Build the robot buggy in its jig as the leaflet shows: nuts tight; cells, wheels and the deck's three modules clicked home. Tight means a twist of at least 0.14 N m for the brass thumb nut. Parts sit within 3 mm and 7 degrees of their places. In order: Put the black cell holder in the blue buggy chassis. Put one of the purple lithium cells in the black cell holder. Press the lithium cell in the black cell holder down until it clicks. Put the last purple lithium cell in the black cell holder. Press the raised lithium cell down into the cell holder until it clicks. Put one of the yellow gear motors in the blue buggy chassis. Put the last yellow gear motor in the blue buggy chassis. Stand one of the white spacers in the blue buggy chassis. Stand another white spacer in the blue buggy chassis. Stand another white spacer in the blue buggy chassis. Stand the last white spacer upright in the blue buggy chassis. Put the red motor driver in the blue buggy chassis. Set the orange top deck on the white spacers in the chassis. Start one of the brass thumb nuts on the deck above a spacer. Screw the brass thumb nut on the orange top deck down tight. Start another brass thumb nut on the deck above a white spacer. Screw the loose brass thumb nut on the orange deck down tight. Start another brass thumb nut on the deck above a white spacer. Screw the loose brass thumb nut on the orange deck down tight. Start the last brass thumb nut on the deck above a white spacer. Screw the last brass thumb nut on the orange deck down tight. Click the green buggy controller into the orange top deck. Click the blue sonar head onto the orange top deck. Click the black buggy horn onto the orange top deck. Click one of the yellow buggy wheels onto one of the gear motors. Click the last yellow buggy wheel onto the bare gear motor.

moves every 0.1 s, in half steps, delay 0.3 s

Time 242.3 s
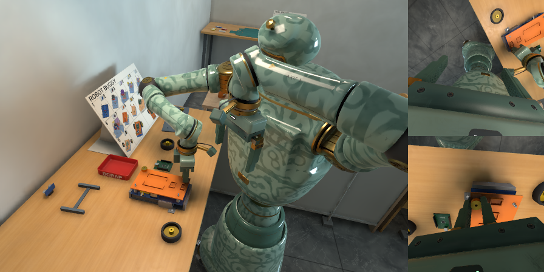C535 R497665415500600500474500403021e458611477 L525598370500600500446500584110e575542316

R503500501498624501500
R503500501498614501500
R503500501499574498500
hold
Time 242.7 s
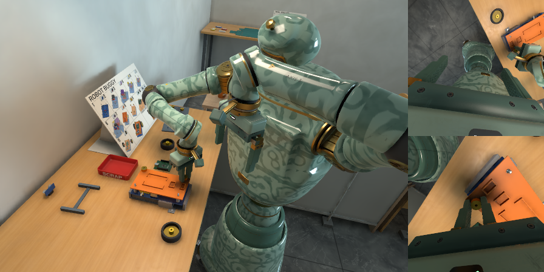C535 R497665415500600501414500449021e461620478 L525598370500600500446500584110e575542317

R503500501500504500500
hold
hold
R503500501500450500510
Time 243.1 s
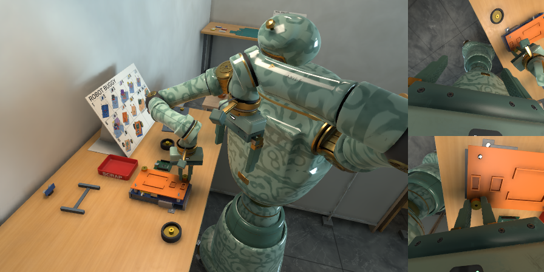C535 R497665415500600500400500491021e462623478 L525598370500600500446500584110e575542317

R502500499500400500507
R500500500500378500500
R500498500500378500500
R500498500500380500500
R502498499500378500500
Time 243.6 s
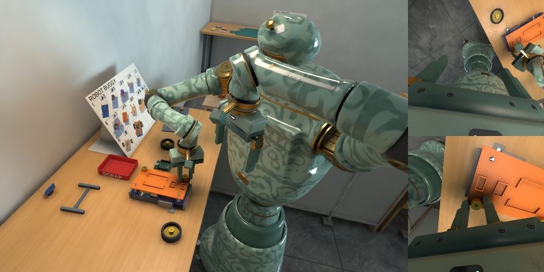C535 R497666415500600500421500439028e460617478 L525598370500600500446500584110e575542317

R502498499500376500500
R503498501500376500500
R501500502500378500500
R500500500500378500500
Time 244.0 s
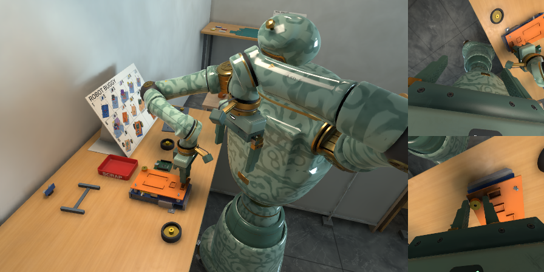C535 R497666415500600500497500400028e457609476 L525598370500600500446500584110e575542317

R502498499500378500500
R502498499500378500500
R502498499500378500500
R500498500500378500500
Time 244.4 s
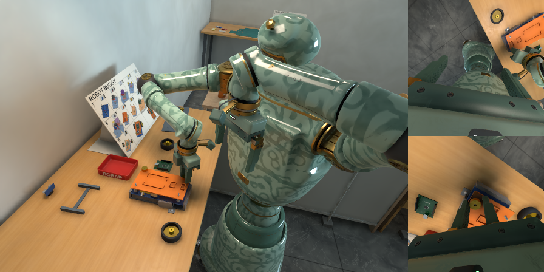C535 R497666415500600500568500426028e456600474 L525598370500600500446500584110e575542317

R500498500500378500500
R501498502500378500500
R501500502500378500500
R503500501500378500500
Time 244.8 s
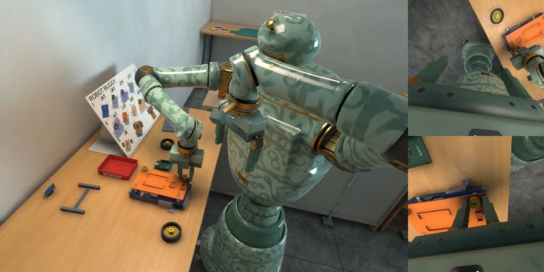C535 R497666415500600500600500506028e455592472 L525598370500600500446500584110e575542317

R502498499500378500500
R500498500500378500500
R500498500501378502500
R500498500501378502500
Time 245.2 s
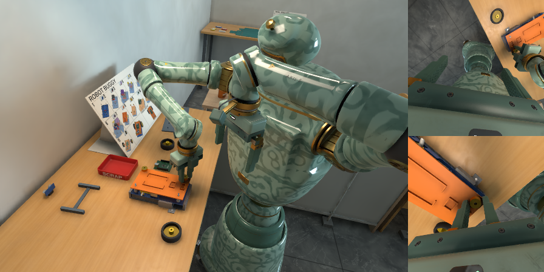C535 R497666415500600500559500581028e455584469 L525598370500600500446500584110e575542317

R502500499500378500500e507458482
R500500500500378500500
R501498502500376500500
R501498502500376500500
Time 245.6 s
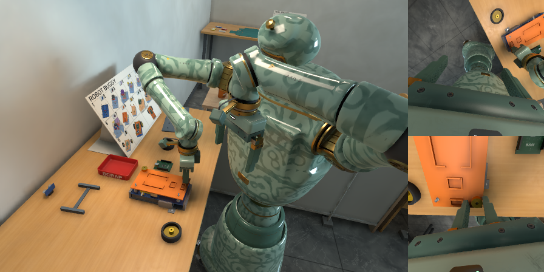C535 R497666415500600500475500597028e457576465 L525598370500600500446500584110e575542317

R502500499500376500500
R502500499501386502500
R500498500501428502500
R501498502500472500500
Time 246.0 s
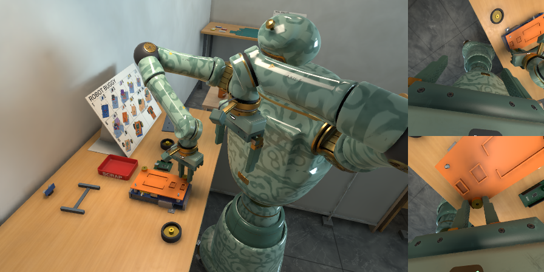C535 R497666415500600500409500541028e459569461 L525598370500600500446500584110e575542317

hold
hold
R500500500500550500486
R500500500500600500500
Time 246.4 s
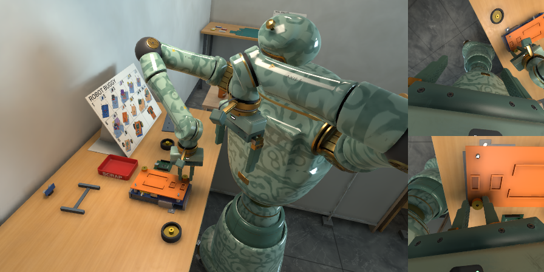C535 R497666415500600500400500498028e460566460 L525598370500600500446500584110e575542317

R504500500502622499500
R507500501501624497500
R507500501499624498492
R509500501499622498500
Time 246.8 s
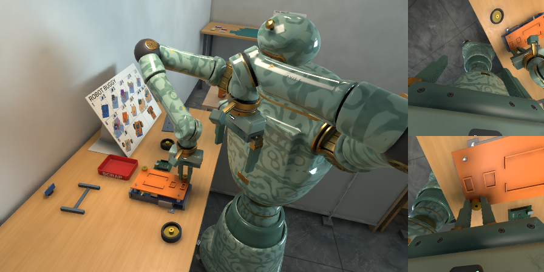C535 R496666415500600500409500542020e458570462 L524598370500600500446500584110e575542317

R510500498499624498500
R510500498498624496500
R509500496497626497500
R509500496497624497500
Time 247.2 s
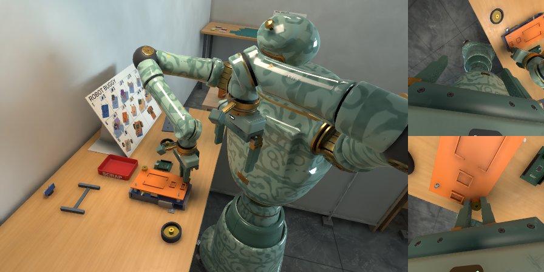C535 R496666416499600501474499597019e456578466 L524598370500600500446500584110e575542317

R509500496497624497500
R507500495497624497500
R507500495499624498500
R506500493499624498500e499536509
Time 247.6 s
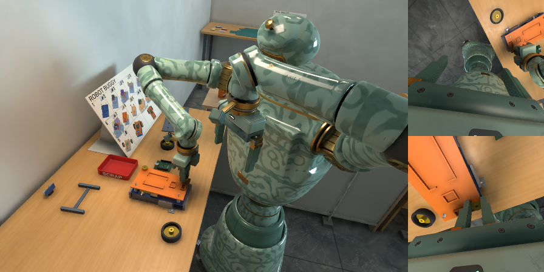C535 R496666416499600500567500574019e455586470 L524598370500600500446500584110e575542317

R504500494499626498500
R503500492497624499500
R501502493497624499500
R501502493497624499500
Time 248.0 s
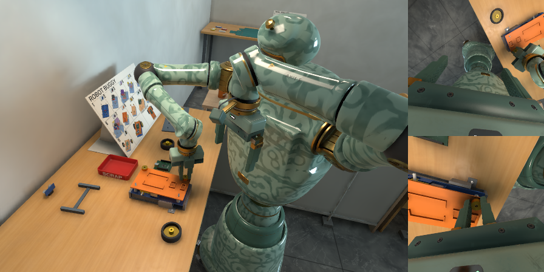C535 R497666416499600501600501506019e455593472 L525598370500600500446500584110e575542317

R499502494498624501500
R499500494498624501500
R498500494498624501500
R498500496498626501500
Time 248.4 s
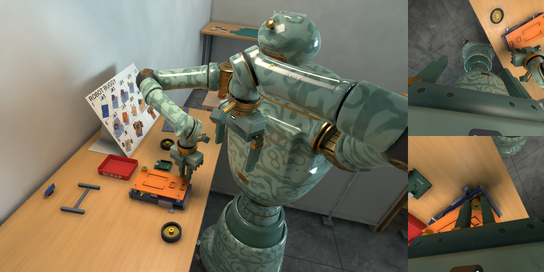C535 R497666416500600501568500426019e456602475 L525598370500600500446500584110e575542317

R498500496498624501500
R499500498500624500500
R500500500500624500500
R500500500500624500500
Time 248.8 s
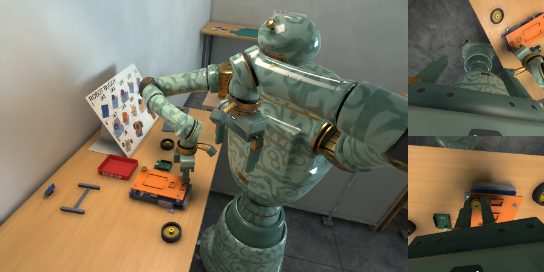C535 R497666415500600500486500401019e458611477 L525598370500600500446500584110e575542316

R500500500500624500500
R503500501500614500500
R503500501500574500500
hold
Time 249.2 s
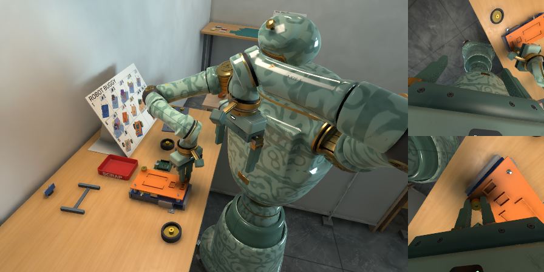C535 R497666415500600500414500449019e461620478 L525598370500600500446500584110e575542316

R503500501498504501500
hold
hold
R503500501500452500510
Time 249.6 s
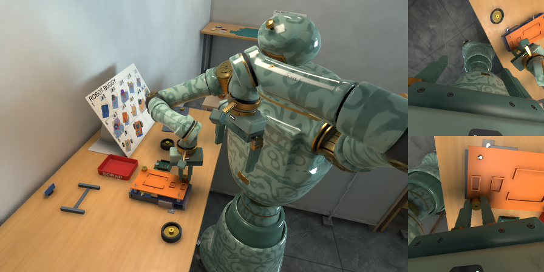C535 R497666415500600501400500491019e463623478 L525598370500600500446500584110e575542317

R503500501500406500508
R501498502500386500500
R500498500500386500500
R500498500500384500500
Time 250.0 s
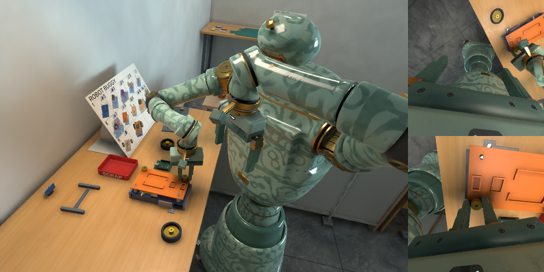C535 R497666415500600500405500470029e461620478 L525598370500600500446500584110e575542317

R502500499500386500500
R503500501500388500500
R500498500500388500500
R500498500500386500500
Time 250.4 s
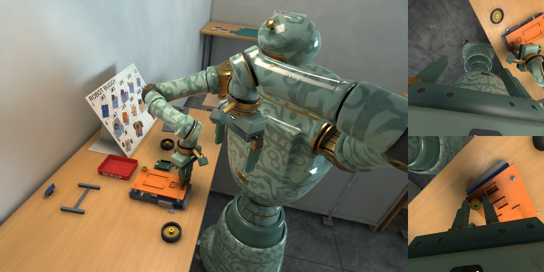C535 R497666415500600500458500409027e458612477 L525598370500600500446500584110e575542317

R500498500500384500500
R502498499500384500500
R502498499500388500500
R503500501500388500500
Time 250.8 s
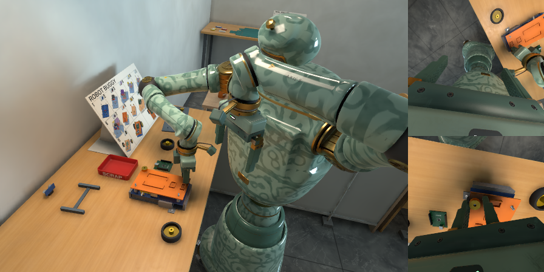C535 R497666415500600500538500407027e456604475 L525598370500600500446500584110e575542317

R501500502500388500500
R500498500500386500500
R502498499500392500500e498458486
R502498499500432500500
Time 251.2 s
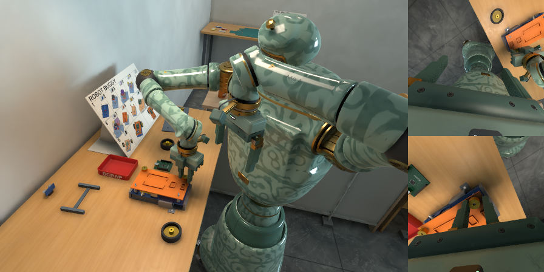C535 R497666415500600500593500464027e455596473 L525598370500600500446500584110e575542317

R501498502500474500500
hold
hold
R500500500500550500486
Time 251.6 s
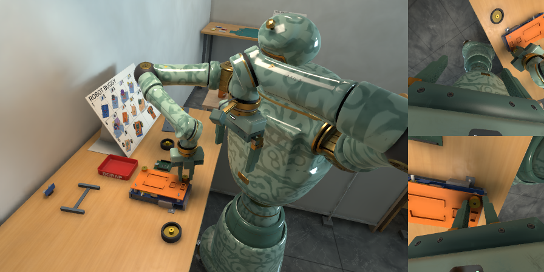C535 R497666415500600500597500525027e455591471 L525598370500600500446500584110e575542317

R502500499500600500500
R500500500500622500500
R504500500500624500500
R504500500500624500500
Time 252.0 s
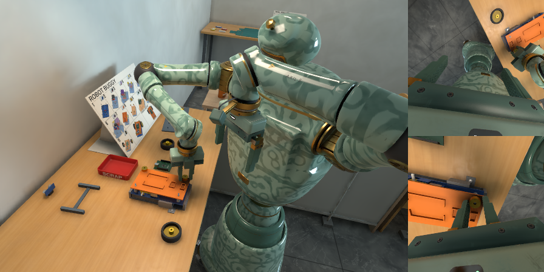C535 R496666415500600500600500492019e455594472 L525598370500600500446500584110e575542317

R506500499500624500492
R506500499499624498500
R506500499499622498500
R507500497499624498500
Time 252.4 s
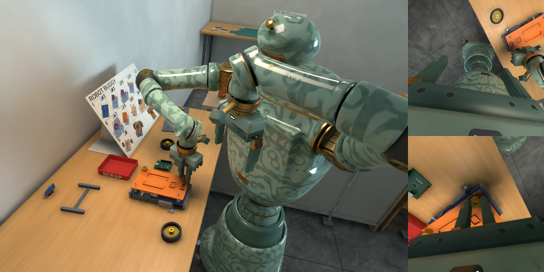C535 R496666415499600500557501418019e456602475 L524598370500600500446500584110e575542317

R507500497499620498500
R502498499500470500500
hold
hold
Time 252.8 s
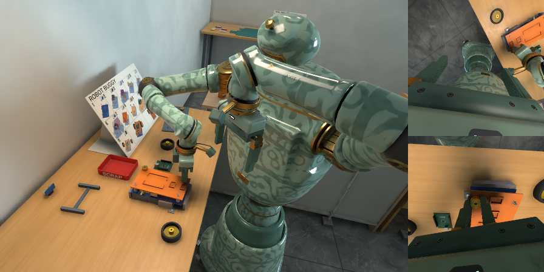C535 R496666416499600501485501401019e458611476 L524598370500600500446500584110e575542317

hold
hold
R502498499500526500500
R502498499500550500500
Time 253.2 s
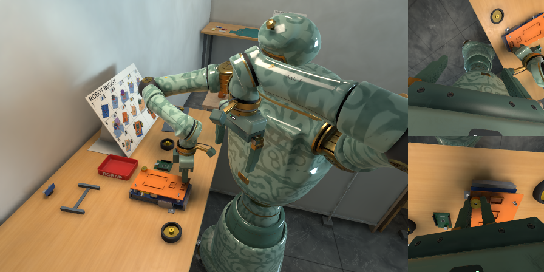C535 R496666416499600501508501400019e457607476 L525598370500600500446500584110e575542317

R502498499500542500500
hold
hold
hold
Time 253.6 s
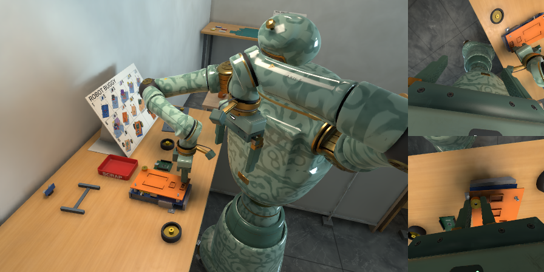C535 R496666416499600501486501401019e457609476 L525598370500600500446500584110e575542317

R500498500498504501510
R500498500498502501508
R503500501500502500500
hold
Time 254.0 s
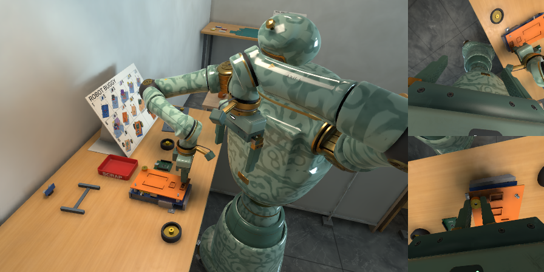C535 R496666415498600501484501401029e458610476 L525598370500600500446500584110e575542317

R500496500
R500490500
R493478499
R481466495
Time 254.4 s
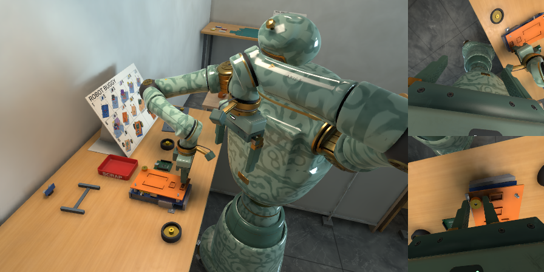C535 R496665415499600501483501401027e457610476 L525598370500600500446500584110e575542317

R456466488
R428478479
R423494478500500500506
R443508483
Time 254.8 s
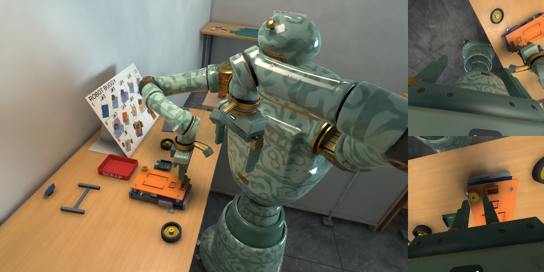C535 R490659414499600501483501401027e457606477 L525598370500600500446500584110e575542317

R467512490
hold
hold
hold
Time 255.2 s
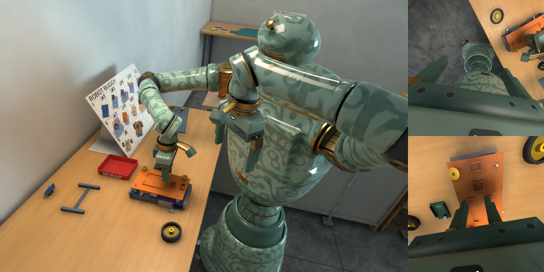C535 R479660411499600501483501401033e456604479 L525598370500600500446500584110e575542317

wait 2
B498503500
B493510500
R502498499 B486520499
B481526499
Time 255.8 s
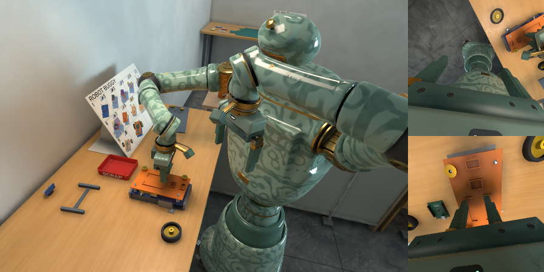C535 R479661410499600501483501401033e457604479 L525598370500600500446500584110e575542316

B481526499
B486519500
hold
hold
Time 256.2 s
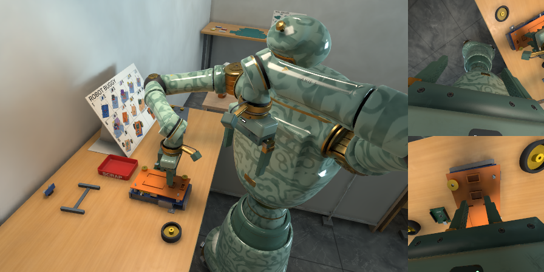C535 R491660406498600501483501401033e467604475 L536598365500600500446500584110e586542312

hold
hold
hold
hold
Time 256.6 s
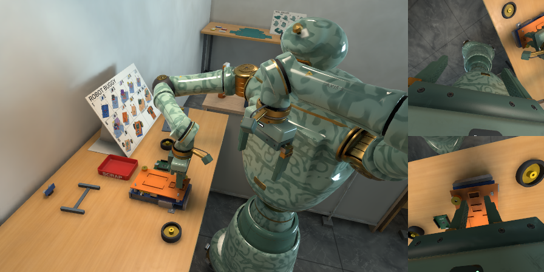C535 R492661405499600501483501401033e470604474 L538598365500600500446500584110e588542311

hold
hold
hold
R501496502
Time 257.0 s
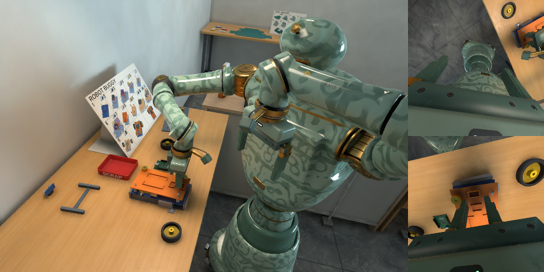C535 R493661405499600501483501401033e470604474 L538598365500600500446500584110e588542311

R500488511
R499474524
R499452548
R498434572
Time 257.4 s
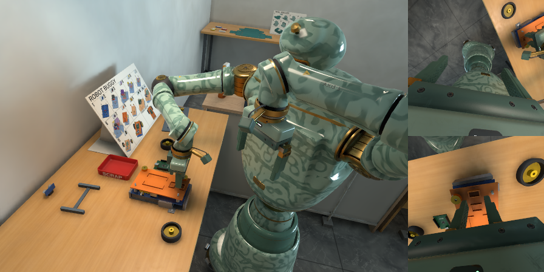C535 R493660406499600501483501401033e470603475 L538598365500600500446500584110e588542311

R497422588
R496420597
R496422602
R495426605
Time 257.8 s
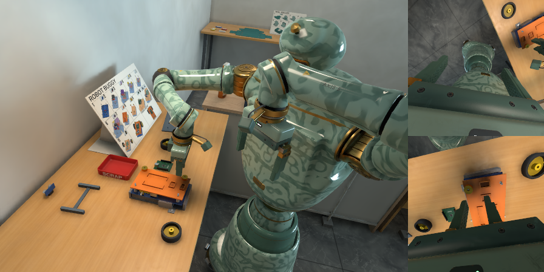C535 R492647419498600500483500401033e471596489 L538598365500600500446500584110e588542311

R496428606
R496432608
R495434611
R495436611
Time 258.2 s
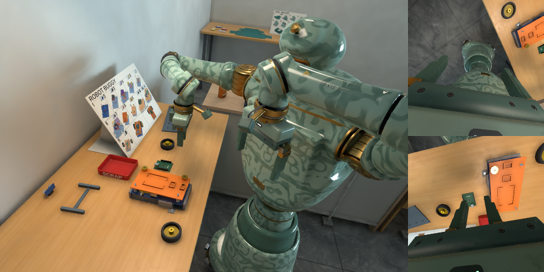C535 R491634438498600500483500401033e479587511 L538598365500600500446500584110e588542311

R496440613
R495444615
R496448617
R495452620
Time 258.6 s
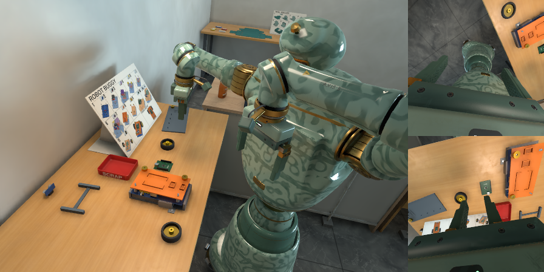C535 R490620460498600500483500401033e498585532 L538598365500600500446500584110e588542311

R496460622e620480551
R494470624e636454542
R496482628504500500500e639448530
R494500624
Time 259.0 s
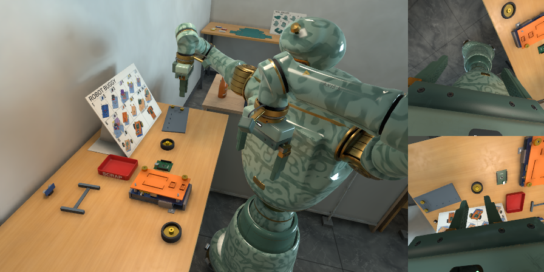C535 R488610485499600499483499401033e520587545 L538598365500600500446500584110e588542311

R495534605
R495564580
R498564546
R500546520
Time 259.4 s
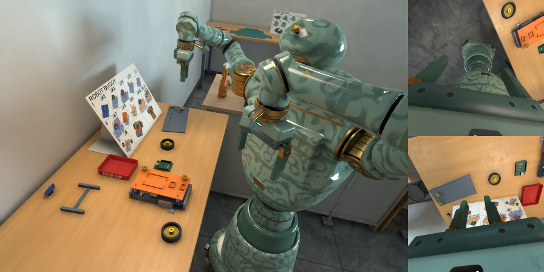C535 R487610512499600500483500401033e545580549 L538598365500600500446500584110e588542311

R500524504
hold
hold
hold
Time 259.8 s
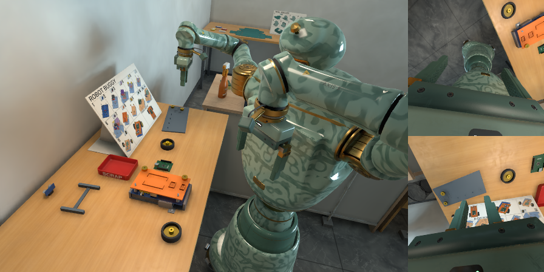C535 R487620518499600500483500401033e550584549 L538598365500600500446500584110e588542311

R501498502
Re509470496
Re517444493
Re519430488
Re517428484
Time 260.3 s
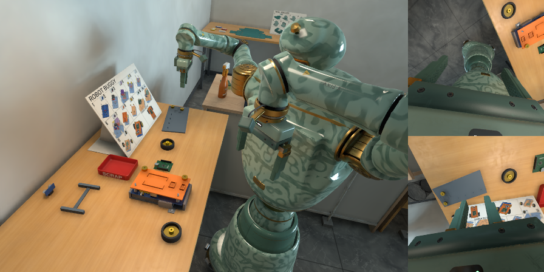C535 R487620518499600501483501401033e551582549 L538598365500600500446500584110e588542311

Re515428480
Re513426475
Re509424470
Re507422465
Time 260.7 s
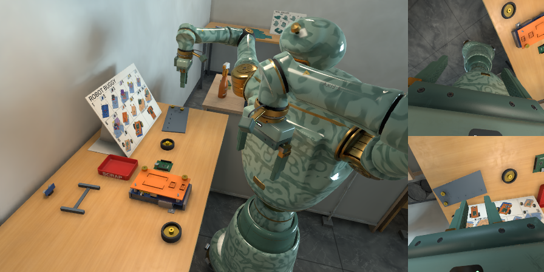C535 R487620518499600501483501401033e554566546 L538598365500600500446500584110e588542311

R500498500e502438469
Re501468482
hold
hold
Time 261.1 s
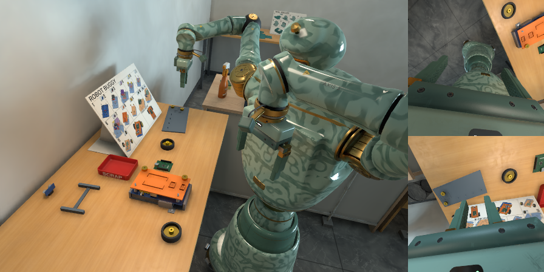C535 R487620518499600501483501401033e556551539 L538598365500600500446500584110e588542311

R501502517500494500500e505514507
R500508535500488500500e507524512
R498532562500478500500e508528514
R496558582500468500500e501526513
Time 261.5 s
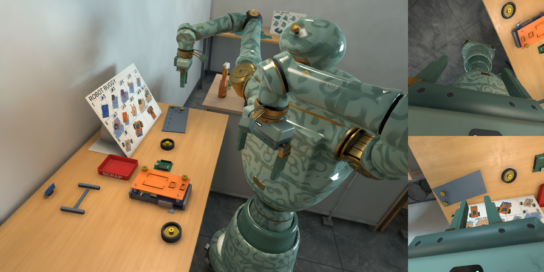C535 R487620520499600501486500401033e556551539 L538598365500600500446500584110e588542311

R495578589500462500500e493530514
R496590587502460499500e486536517
R497600584502458499500e477534517
R495602580502458499500e468534516
